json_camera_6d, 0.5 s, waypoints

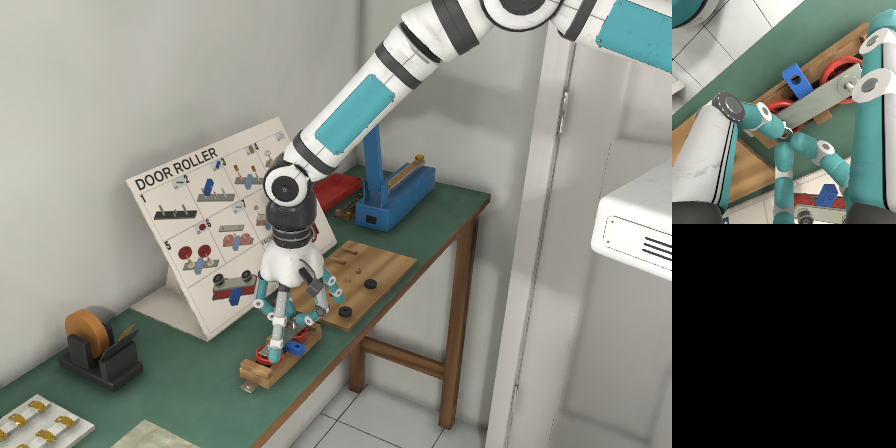R -70 159 1077, -1 90 44, -86 -23 46, 12, tips 0 -14 133, 100 -32 140, 8 11 133, -8 12 133, -95 -31 143. Camera 665, 1 -90 -44
{"arm": {"position": [-0.070, 0.159, 1.077], "rotation": [-0.512, 0.377, -0.772, -0.859, -0.233, 0.456], "gripper": 0.012, "thumb": [0.000, -0.014, 0.133], "index": [0.100, -0.032, 0.140], "middle": [0.008, 0.011, 0.133], "ring": [-0.008, 0.012, 0.133], "little": [-0.095, -0.031, 0.143]}}

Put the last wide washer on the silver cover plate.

{"arm": {"position": [-0.069, 0.164, 1.079], "rotation": [-0.517, 0.379, -0.768, -0.856, -0.238, 0.459], "gripper": 0.000, "thumb": [0.000, -0.010, 0.130], "index": [0.102, -0.033, 0.139], "middle": [0.006, 0.009, 0.131], "ring": [-0.006, 0.009, 0.131], "little": [-0.094, -0.031, 0.143]}}
